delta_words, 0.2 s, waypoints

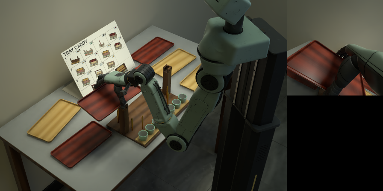R -156 1251 1452, -23 97 10, -74 -24 63, 115, tips 18 -24 141, 28 135 145, 5 133 146, -15 134 142. Base. Camera 1524, 0 65 76, 100 0 0

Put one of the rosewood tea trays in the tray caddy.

R right 23 up 1 away 48 tipaway 1 ccw 1 tipright 1t497520505i500482505m500489502r501497501 B500500500
